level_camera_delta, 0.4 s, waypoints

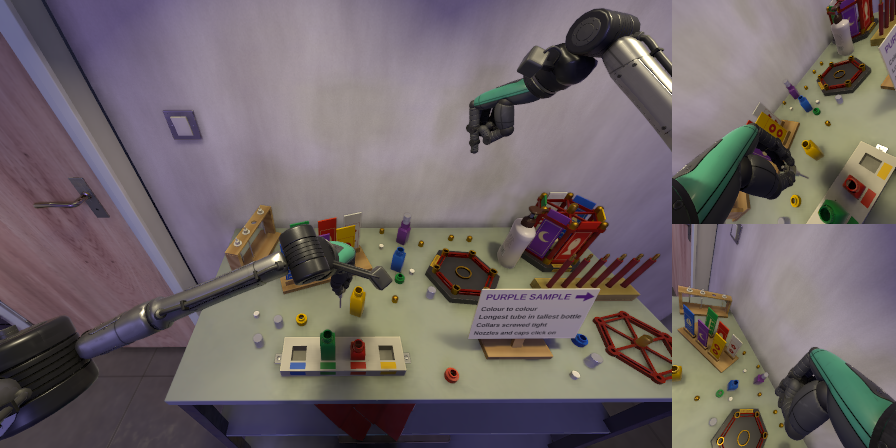R 283 239 514, 0 100 -1, -49 0 87, 0, tips 21 44 80, 17 48 125, 6 43 74, -10 40 66, -22 39 60. L 10 458 340, 0 100 1, -36 1 -93, 5, tips 15 -35 125, 23 -55 126, 6 -55 125, -10 -43 56, -22 -42 51. Base. Head 0 40. Camera 1491, 0 65 76, 100 0 0

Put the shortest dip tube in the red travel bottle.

R500500500t500500500i500500500m500500500r500500500l500500500 L541553453499517500495t501491497i499505498m500505498r500501500l500500500 B500500500
